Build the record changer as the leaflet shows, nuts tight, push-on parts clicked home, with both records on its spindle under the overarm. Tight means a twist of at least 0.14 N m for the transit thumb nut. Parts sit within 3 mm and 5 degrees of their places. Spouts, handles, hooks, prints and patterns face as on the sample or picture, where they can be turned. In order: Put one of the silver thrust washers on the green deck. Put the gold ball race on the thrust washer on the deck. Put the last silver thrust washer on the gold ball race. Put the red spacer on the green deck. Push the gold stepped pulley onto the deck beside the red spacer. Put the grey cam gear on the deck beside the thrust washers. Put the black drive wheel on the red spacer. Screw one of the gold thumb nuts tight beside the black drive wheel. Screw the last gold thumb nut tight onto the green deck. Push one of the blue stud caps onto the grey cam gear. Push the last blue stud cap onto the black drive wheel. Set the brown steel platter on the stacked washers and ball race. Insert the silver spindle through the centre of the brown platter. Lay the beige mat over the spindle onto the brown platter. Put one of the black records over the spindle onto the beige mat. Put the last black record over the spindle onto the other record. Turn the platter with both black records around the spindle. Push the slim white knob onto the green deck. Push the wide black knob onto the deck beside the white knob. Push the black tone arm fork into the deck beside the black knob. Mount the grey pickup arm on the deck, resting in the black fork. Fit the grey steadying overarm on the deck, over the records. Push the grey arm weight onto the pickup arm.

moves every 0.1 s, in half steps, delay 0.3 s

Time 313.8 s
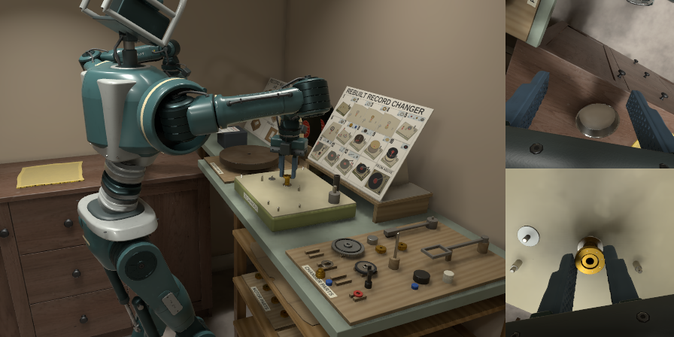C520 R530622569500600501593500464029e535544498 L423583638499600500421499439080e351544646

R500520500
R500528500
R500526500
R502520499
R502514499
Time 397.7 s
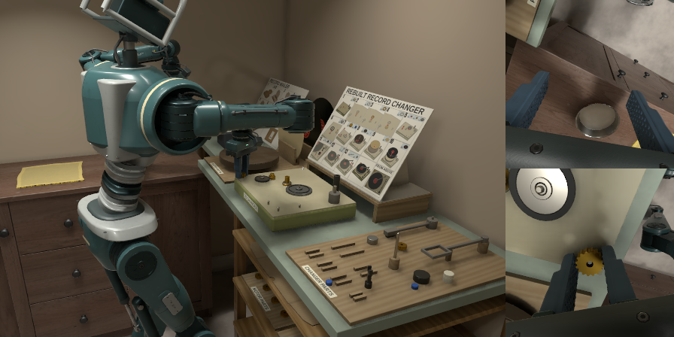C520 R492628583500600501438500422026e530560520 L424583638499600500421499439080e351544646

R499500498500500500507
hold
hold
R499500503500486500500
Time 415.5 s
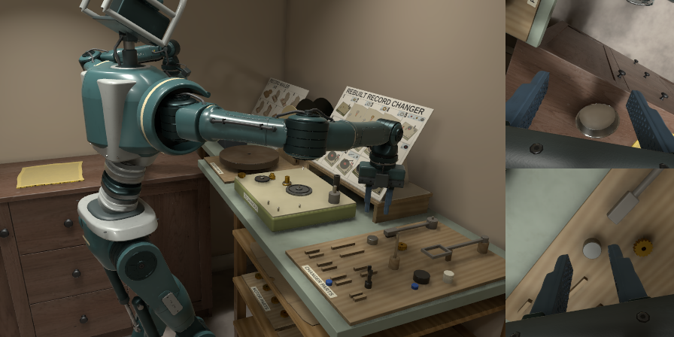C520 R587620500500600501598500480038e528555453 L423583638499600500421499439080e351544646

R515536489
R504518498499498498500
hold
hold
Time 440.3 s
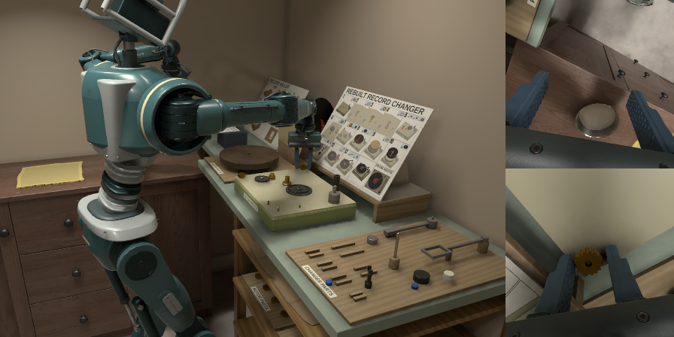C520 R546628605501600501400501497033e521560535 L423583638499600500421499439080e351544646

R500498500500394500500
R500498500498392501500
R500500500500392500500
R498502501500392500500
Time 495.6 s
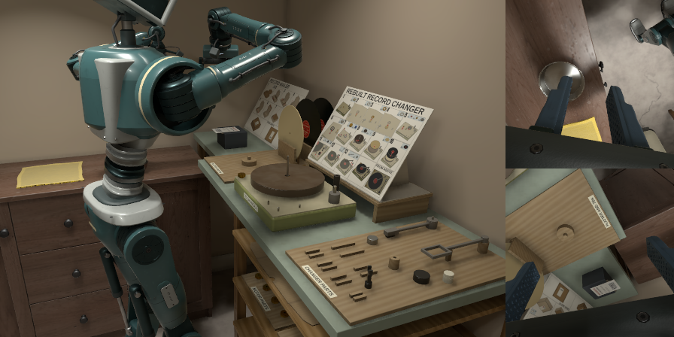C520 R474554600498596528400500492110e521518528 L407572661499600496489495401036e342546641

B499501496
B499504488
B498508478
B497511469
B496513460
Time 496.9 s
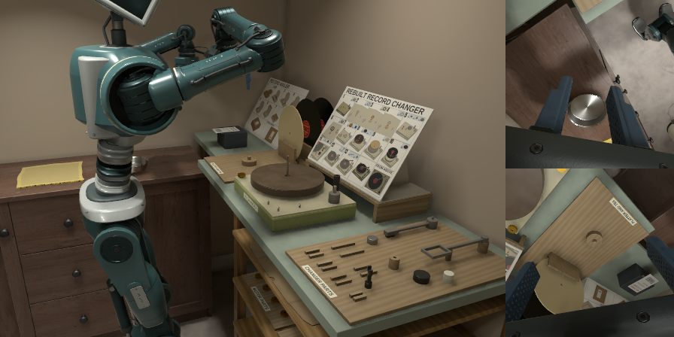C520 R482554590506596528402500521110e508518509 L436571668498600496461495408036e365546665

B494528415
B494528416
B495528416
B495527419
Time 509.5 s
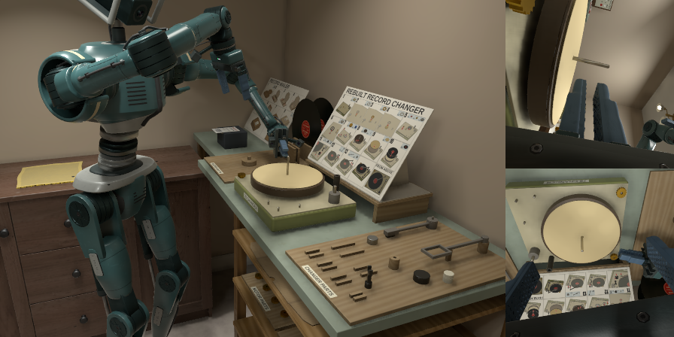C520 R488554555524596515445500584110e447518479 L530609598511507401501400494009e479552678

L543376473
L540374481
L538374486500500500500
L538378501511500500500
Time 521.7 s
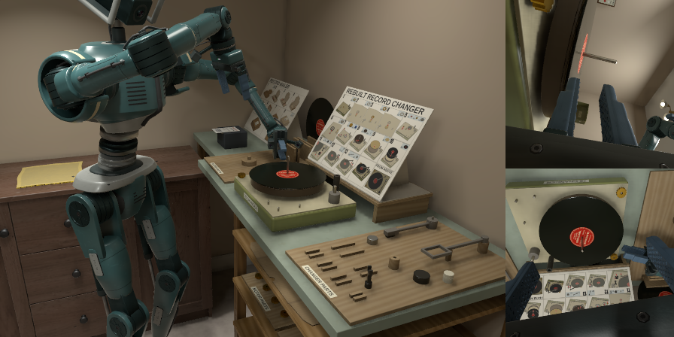C520 R488554555524596515445500584110e447518479 L528613603507510401501400490026e479553678

L515452576553540491500
L512456584551540487500
L515458591550542485500
L520458598550542481500
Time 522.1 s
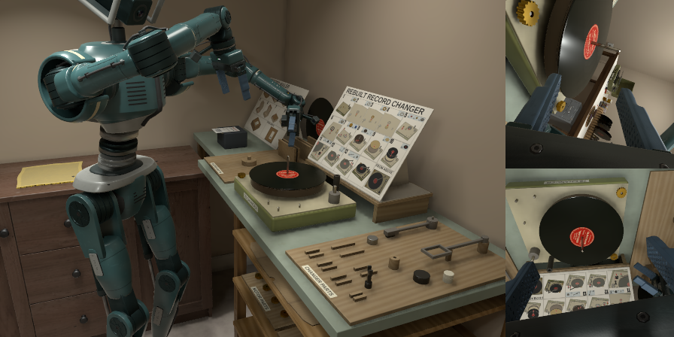C520 R488554555524596515445500584110e448518479 L534602615483541411492409460062e478545679

L525458600547542478500
L533454603545542472500
L542452604542544471500
L554450601541544468500
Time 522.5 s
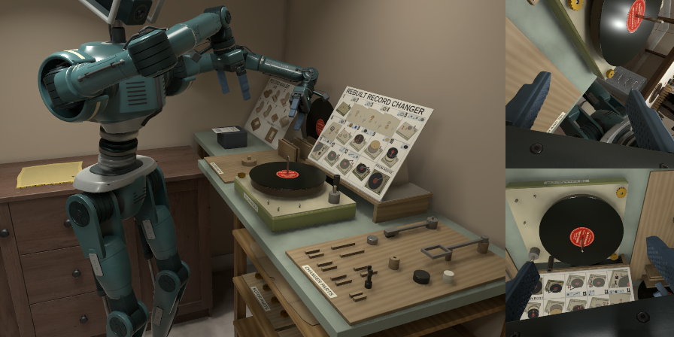C520 R488554555524596515445500584110e447518479 L537594632469569434470427438077e481539676

L563450597539544464500
L571450591536544461500
L576450587533544460500
L573458575527542462500
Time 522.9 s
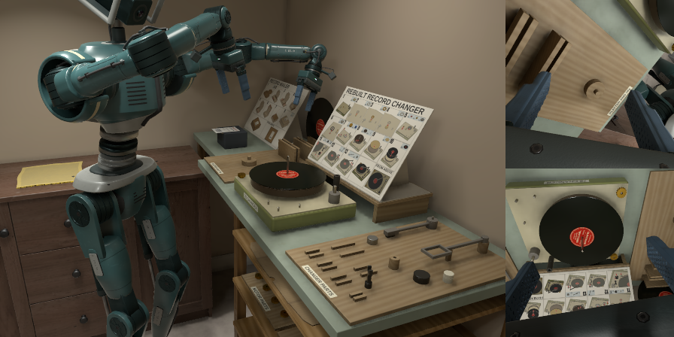C520 R489554555524596515445500584110e447518479 L547582657474592472435461434077e486533670

L564472560521540467500
L542496537514530477500
L520514517508518488500
L507516506
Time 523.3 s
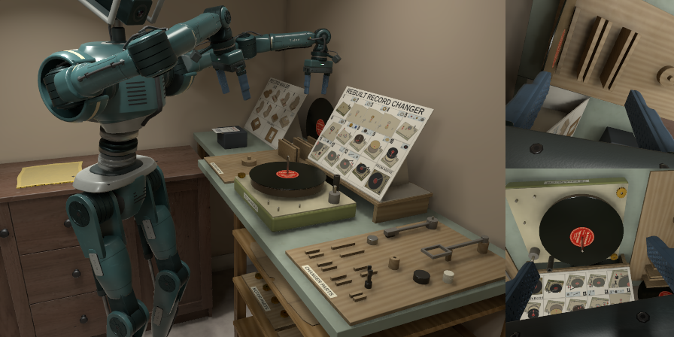C520 R488554555524596515445500584110e447518479 L562572674496600497413494452077e491527664

hold
hold
hold
L502512499500500500503e499498498
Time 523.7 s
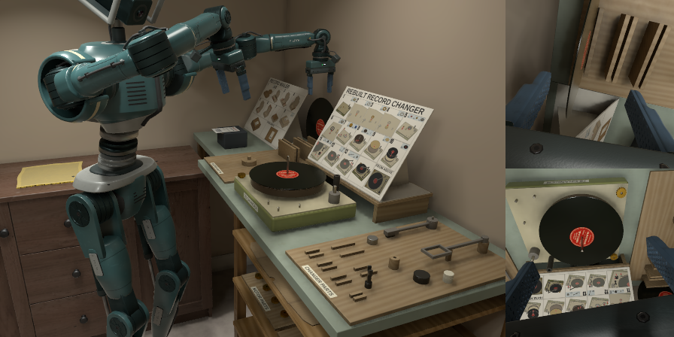C520 R488554555524596515445500584110e447518479 L566574678503600501408504462077e491528664

L501524497
L501530497
L502532499
L503528501
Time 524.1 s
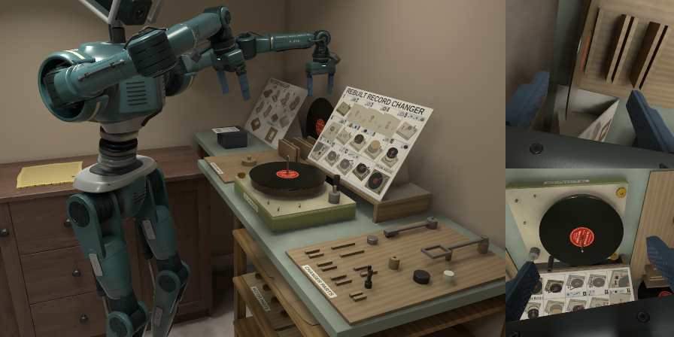C520 R488554555524596515445500584110e447518479 L566575678503600501408504462080e491528664

L500524500
L500514500
hold
hold
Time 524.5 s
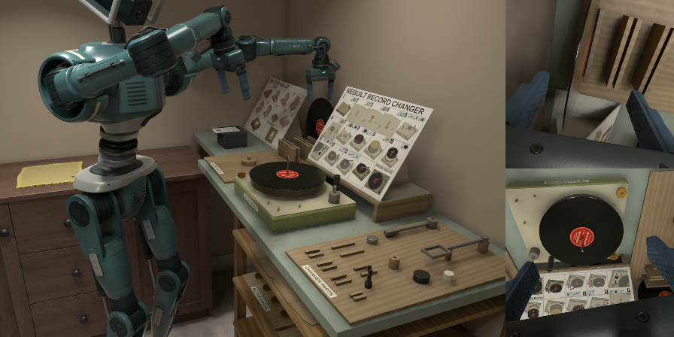C520 R489554555524596515445500584110e447518479 L566582677503600502408504462080e491530664

L500498500500500500460
L500498500500500500460
L500500500500500500460
L500500500500500500460
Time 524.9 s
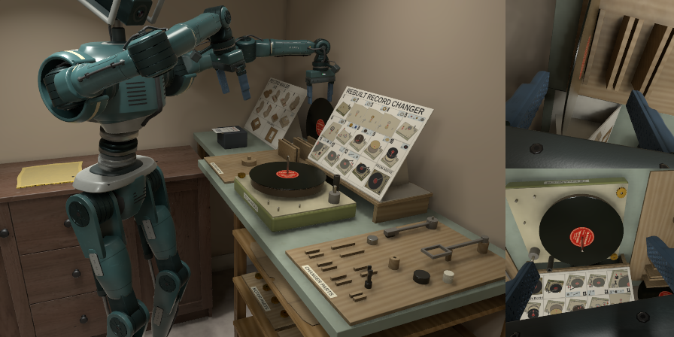C520 R488554555524596515445500584110e447518479 L566583677503600501408504462080e490530665

L500500500500500500460
L500500500500500500460
L500500500500500500460
L500500500500500500467
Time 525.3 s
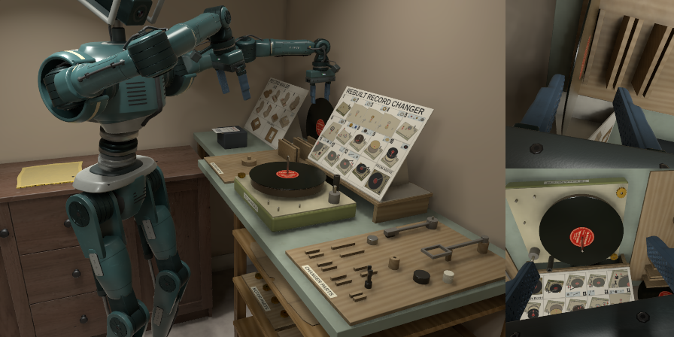C520 R488554555524596515445500584110e447518479 L566583677503600501408504462046e490530665

hold
hold
hold
hold
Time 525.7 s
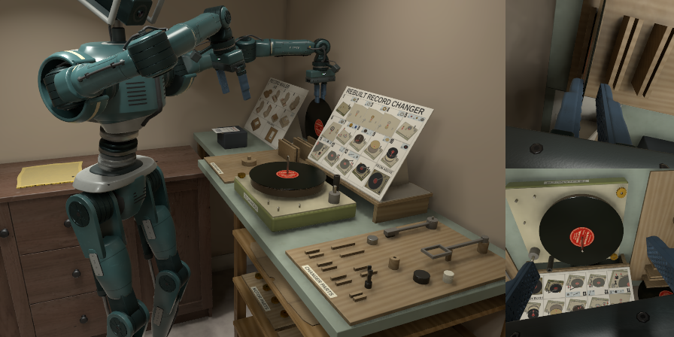C520 R488554555524596515445500584110e447518479 L566583677503600501408504462015e490530665

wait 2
L500478500
L497456499499500498500
L491436495500500496500
L484430494503500492500
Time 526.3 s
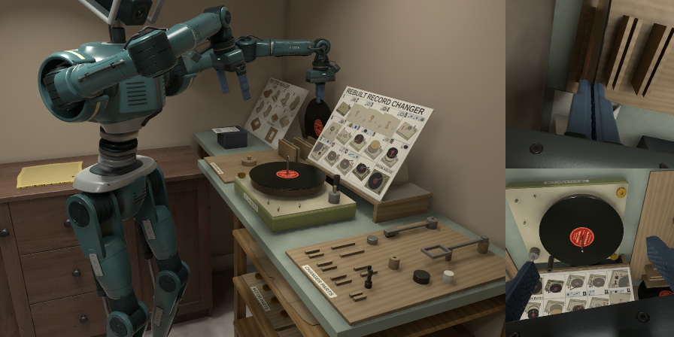C520 R488554555524596515445500584110e447518479 L566583677503600501408503462001e491530665

L475428491504500490500
L464432487502498490500
L440434478497486503500
L417438468490472517500
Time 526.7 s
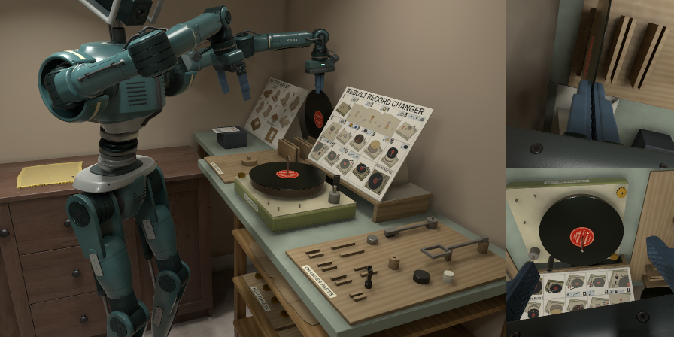C520 R489554555524596515445500584110e447518479 L565572677506600502408506462001e487526667

L410452451483458527500e477492518
L414470436477450534500e483496512
L432486422473448533500e492502508
L449498411468446533500e496510506
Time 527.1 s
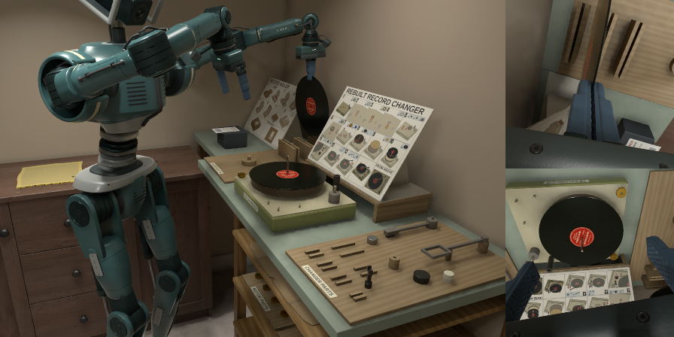C520 R489554555524596515445500584110e447518479 L553558672504600501412504453001e479524675

L469506402465446530500e502516504
L486512395463448526500e500518504
L501516391459450522500e501520506
L515520387456448519500e499522507
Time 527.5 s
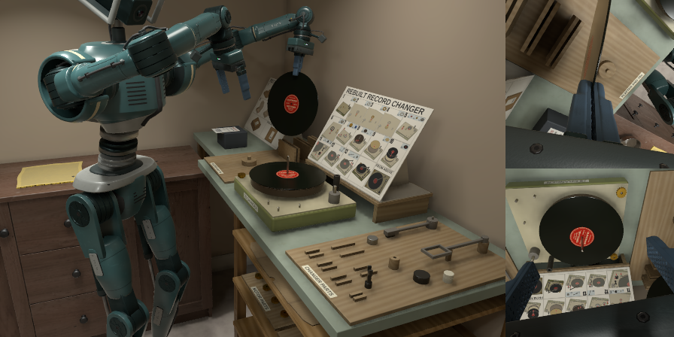C520 R488553555524596515445500584110e447518479 L540554659487598485432480429001e476525678

L528524388453450518500e498522505
L541528391450452515500
L548534397447454509500
L549540401443458505500
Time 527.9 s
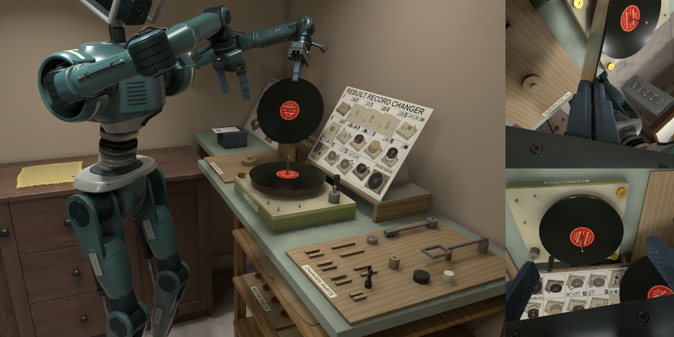C520 R489554555524596515445500584110e447518479 L537557638482587454467450420001e476529679

L532550406440468502500
L510564415436478499500
L477582430438486498500
L450592449445494497500
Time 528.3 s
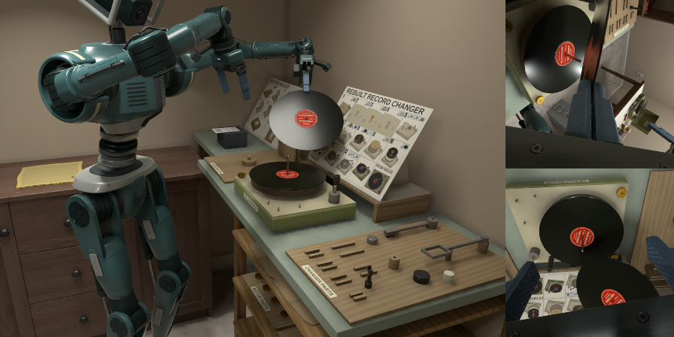C520 R489554555524596515445500584110e447519479 L546564613499559420499420441001e476535681

L429598467455498497500
L420598482466498497500
L426584490475498498500
L442566496484498498500
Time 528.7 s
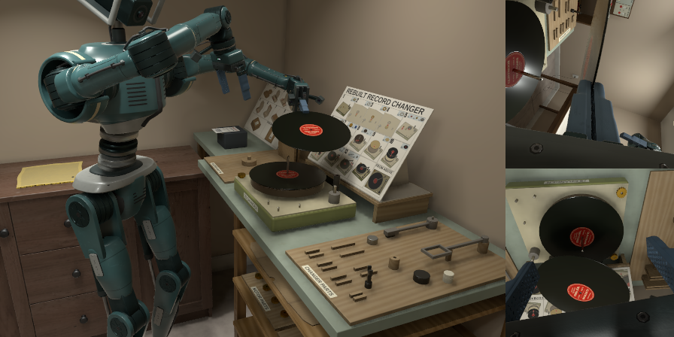C520 R489554555524596515445500584110e447519479 L542579598509521403502402480001e474543682

L466546497491500499500
L486530497
L497514499
hold
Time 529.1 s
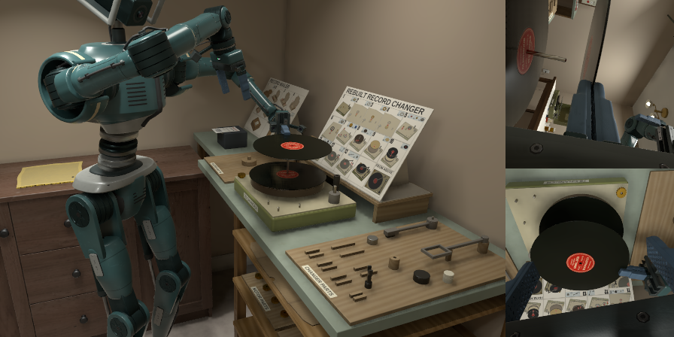C520 R488554555524596515445500584110e447519479 L528596595511501401501400499001e474549682

L498500501
hold
hold
L500502500497500499500
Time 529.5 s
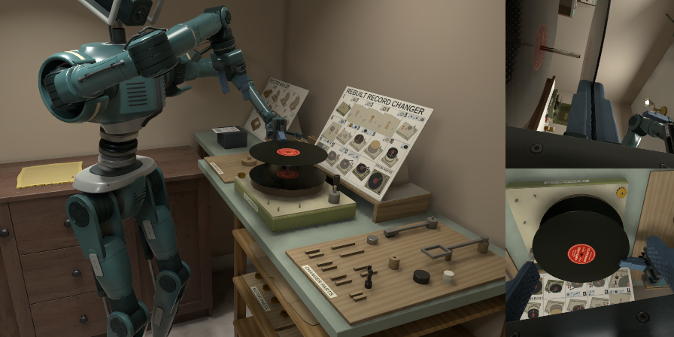C520 R489554555524596515445500584110e447519479 L526601595511500401501400500001e475550681

L498506501
L496508502
L499508503
L501506502
L503506503
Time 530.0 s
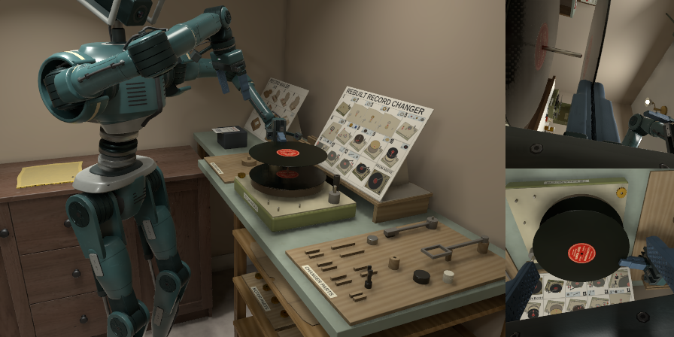C520 R489554555524596515445500584110e447519479 L526601595511500401500400501001e475550681

L505506502
L505506502
L502508499
L497510499
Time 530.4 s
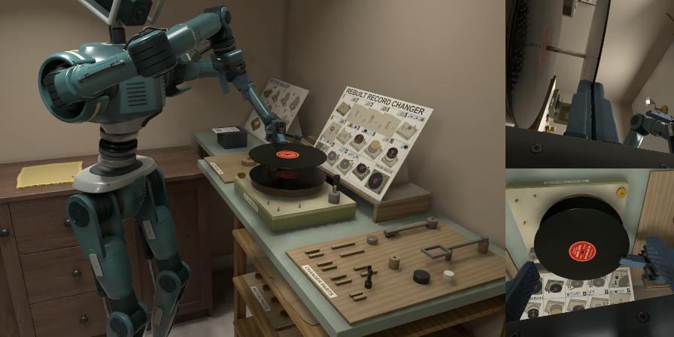C520 R489554555524596515445500584110e447519479 L526603595511500401500400500001e476551680

L497508499
hold
hold
hold
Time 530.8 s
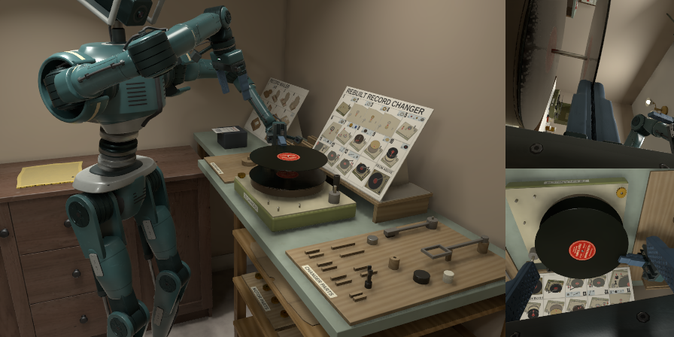C520 R489554555524596515445500584110e447519479 L526605596511499401500400501001e477551679

L500512500500500500500
L500528500503500501500
L500540500507500501500
L500540500507500501500
L499532498504500500500
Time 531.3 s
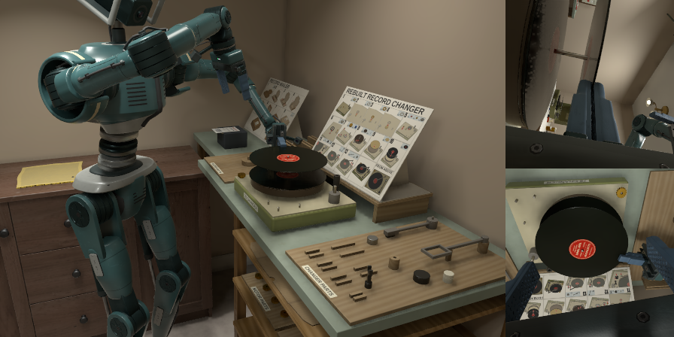C520 R488554555524596515445500584110e447519479 L526607596511500401500400500001e478552679

L500520500502500499510
L500508500500500500509
L500502500
hold
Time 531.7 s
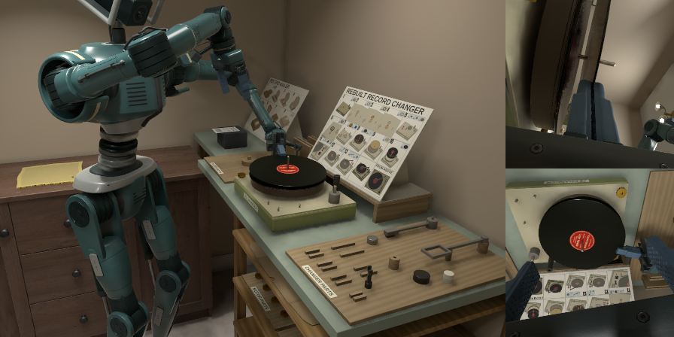C520 R489554555524596515445500584110e447519479 L526615596511505401501400495001e480554677

hold
hold
L498500510
L498500520
L497500529
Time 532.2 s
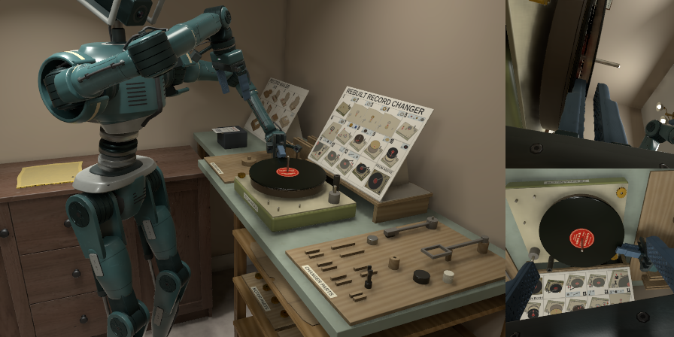C520 R488554555524596515445500584110e447519479 L526616596511505401501400495010e481555676

L500496530502500499540
L507478532512500502500
L517458525525502502500
L520450507539502505500
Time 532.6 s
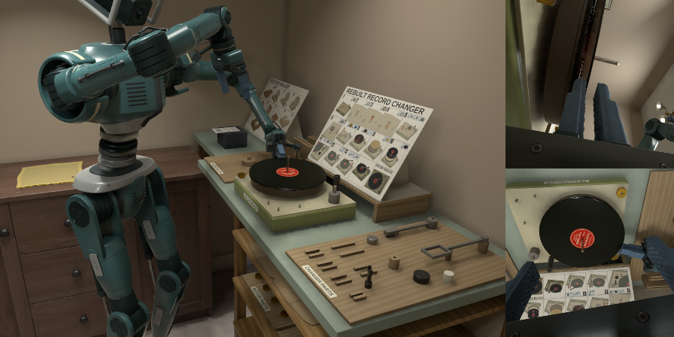C520 R488554555524596515445500584110e447519479 L526616600511505401501400495012e479554677

L523454488551502507500
L520466474555500507500
L516478465556500504500
L508486457559500505500
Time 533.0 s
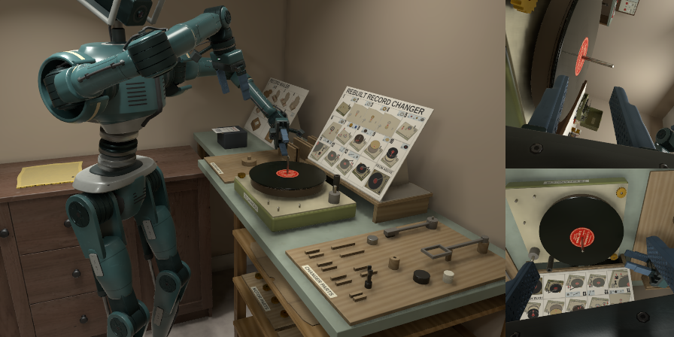C520 R488554555524596515445500584110e447519479 L529608603509526404504404474048e473548683

L505490455560500507500
L502490454561498506500
L498486453564498508500
L495482452566498507500
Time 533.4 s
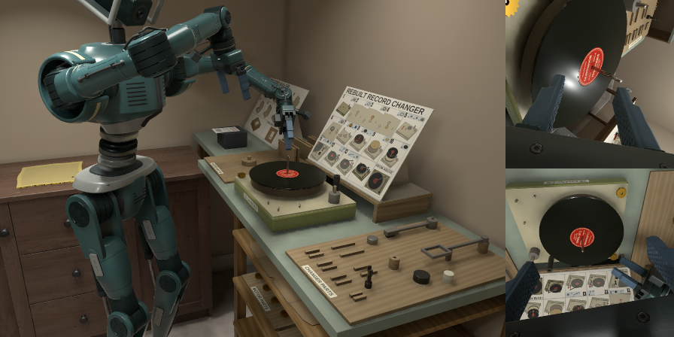C520 R488554555524596515445500584110e447519479 L532603595507563423507422437050e472544683

L492476451566498507500e578436397
L491470447566498507500
L489464437563498506500
L489474433550500505500
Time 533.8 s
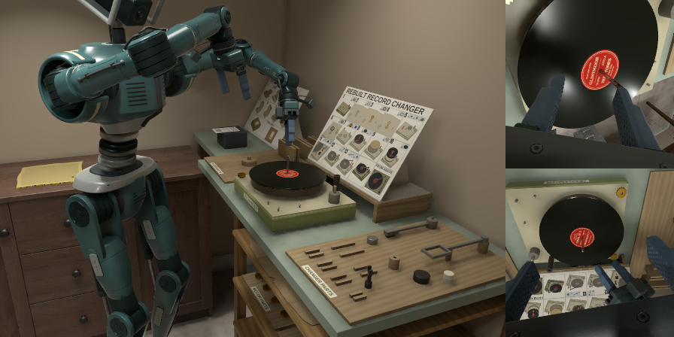C520 R488554555524596515445500584110e447519479 L531600585503591459509459409050e486533671

L490502435528500503500
L495528452512500502500
L498536481
L500530500
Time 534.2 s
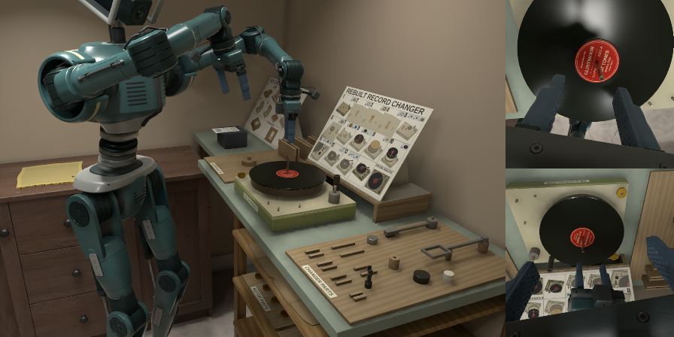C520 R488554554524596515445500584110e448518479 L529594572500600498511498401050e499520643

hold
hold
L500500500
hold
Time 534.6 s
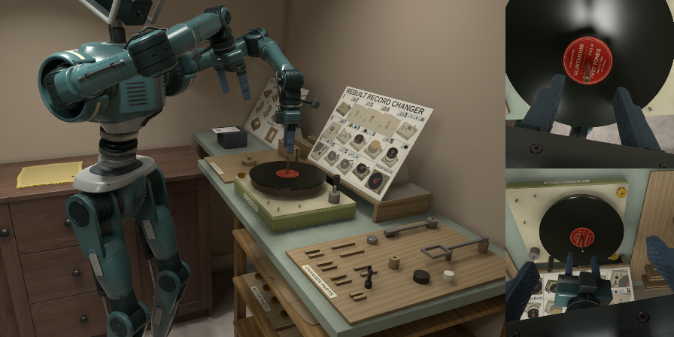C520 R489554555524596515445500584110e447518479 L529599569500600501511501401050e502522634

L500508500
L501524502501500502500
L501542502
L501556502
L501562502
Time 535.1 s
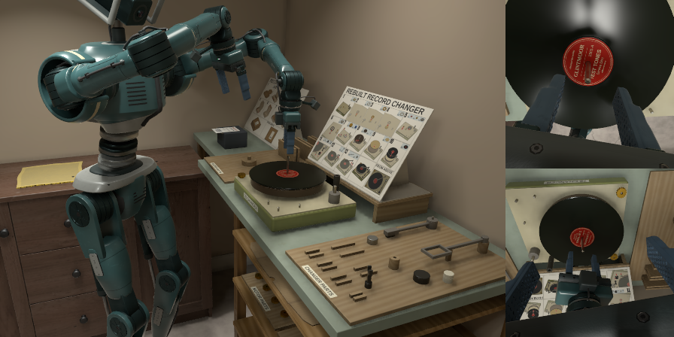C520 R488554555524596515445500584110e447518479 L529601569500600500511500401050e502522635

L500562500
L500552500
L500538500e504512490
L500524500
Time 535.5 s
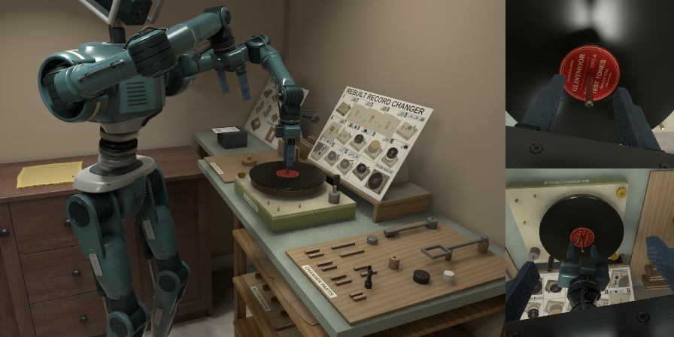C520 R488554555524596515445500584110e447518479 L529613569499600501511501401050e504527633

L500516500
L500512500
hold
L500510500500504500500
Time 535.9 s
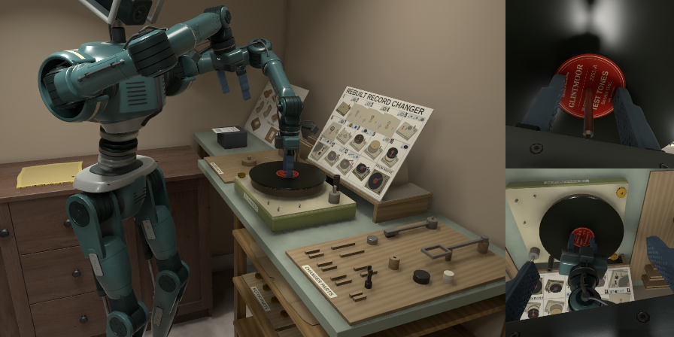C520 R488554555524596515445500584110e447518479 L529620569499600501511501401050e505531631

L500510500500514500500
L500510500500528500500
L501510502500546500500
L501510502500560500500
